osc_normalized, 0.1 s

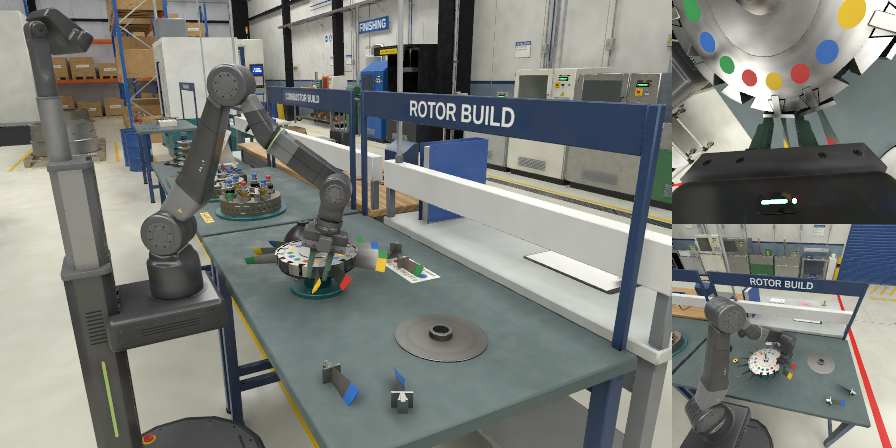R 383 -276 99, -22 10 -97, 88 -40 -24, 30. Base. Camera -49 -1368 593, 39 87 -29, 91 -42 -3

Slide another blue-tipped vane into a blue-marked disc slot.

[0.014, -0.013, 0.056, 0.001, 0.002, 0.014, 0.45, 0.000, 0.000, 0.000]
